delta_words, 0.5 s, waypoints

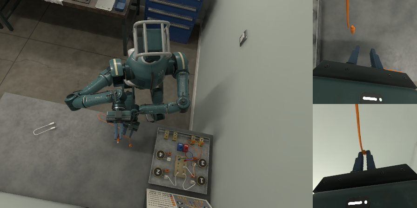R -69 874 220, 5 3 -100, 100 0 5, 11. L -40 1275 337, -20 82 -54, -94 0 35, 32. Base. Camera 2203, 11 91 41, 99 -12 0

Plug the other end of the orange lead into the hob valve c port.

R right 0 tipaway 0 close 11 L down 1 B500500500
